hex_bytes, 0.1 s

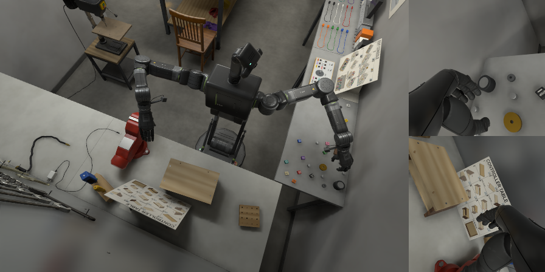R -308 1049 499, -17 98 -4, 20 0 -98, 96, tips 15 -9 124, 21 103 125, 4 103 125, -13 103 121, -28 101 104. L 804 1248 358, 11 99 4, -38 0 93, 42, tips 15 -18 124, 21 -75 125, 4 -75 125, -13 -76 122, -28 -78 109. Base. Camera 1380, -1 91 41, 100 1 0

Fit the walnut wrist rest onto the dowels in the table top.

8008008008008008000008008008008008008008008008008008008008008008008008008008008008008F48008008008008008008008008008008008008008008007FE7FD818
